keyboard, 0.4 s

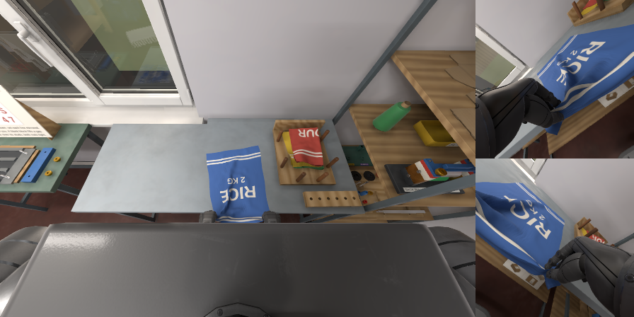R 120 734 94, 0 99 17, 1 -17 99, 0, tips 11 32 105, 21 40 105, 2 41 105, -8 36 47, -18 35 42. L -104 734 95, 0 98 17, -1 17 -98, 0, tips 11 -29 105, 22 -40 105, 3 -42 105, -8 -36 47, -18 -35 43. Base. Head 0 62. Camera 761, 0 88 47, 100 0 0

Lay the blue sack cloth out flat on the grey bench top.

R> r1 w1 z40 thumb -2 -41 7 index 2 35 5 middle 1 32 4 ring 0 -2 4 little -1 0 4 L> r1 w1 z39 thumb -2 39 7 index 4 -32 4 middle 1 -30 5 ring 0 1 5 little -1 1 6
